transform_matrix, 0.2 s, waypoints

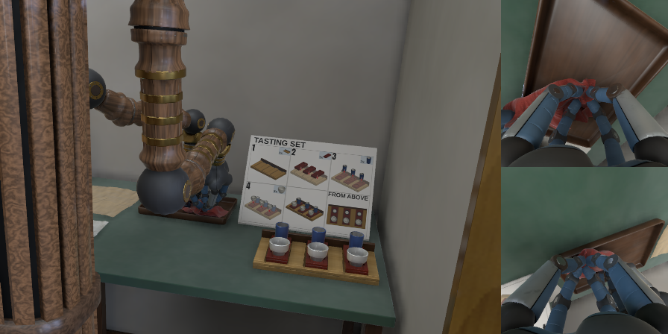R 603 -208 64, 31 21 -93, 81 45 37, 0, tips 0 -9 179, 13 4 179, -4 10 178, -13 -1 180. L 711 -131 25, 0 0 -100, 34 94 0, 20, tips 0 17 179, 17 0 179, 0 -23 179, -19 1 179. Base. Camera -776 -559 617, 95 14 -28, 17 -98 6
right matrix: -0.500 0.810 0.306 0.603 0.865 0.454 0.214 -0.208 0.035 0.372 -0.928 0.064; gripper: 0.000; thumb: 0.000 -0.009 0.179; index: 0.013 0.004 0.179; middle: -0.004 0.010 0.178; ring: -0.013 -0.001 0.180
left matrix: -0.941 0.339 0.001 0.711 0.339 0.941 -0.004 -0.131 -0.002 -0.004 -1.000 0.025; gripper: 0.020; thumb: 0.000 0.017 0.179; index: 0.017 0.000 0.179; middle: 0.000 -0.023 0.179; ring: -0.019 0.001 0.179
base: 0.000 0.000 0.000

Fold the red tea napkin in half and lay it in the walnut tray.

right matrix: -0.500 0.810 0.306 0.603 0.866 0.453 0.214 -0.208 0.034 0.372 -0.928 0.064; thumb: 0.000 0.019 0.159; index: -0.026 0.000 0.148; middle: 0.000 -0.027 0.148; ring: 0.030 0.000 0.147
left matrix: -0.941 0.339 0.000 0.710 0.339 0.941 0.000 -0.130 0.000 0.000 -1.000 0.022; gripper: 0.005; thumb: 0.000 0.012 0.179; index: 0.012 0.000 0.179; middle: 0.000 -0.022 0.179; ring: -0.015 0.000 0.179
